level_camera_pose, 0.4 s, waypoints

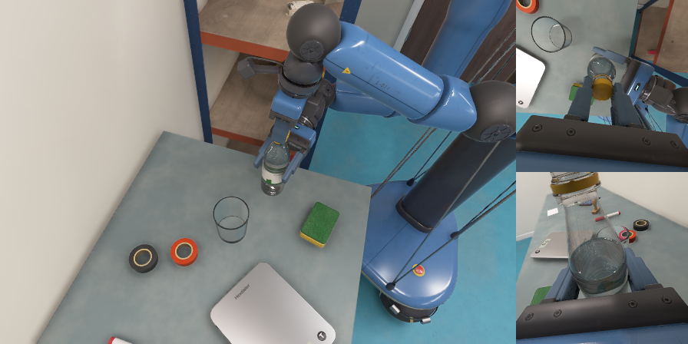R 59 628 411, -51 26 -82, -85 0 53, 63. L 71 504 424, -8 100 5, 38 -1 92, 30. Camera 1540, 4 84 54, 100 -4 0
R515657353449526418415500553063 L518626356492600505538499592030

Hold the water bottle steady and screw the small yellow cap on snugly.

R515657353449526418415500553058 L517627357495600503538499592025
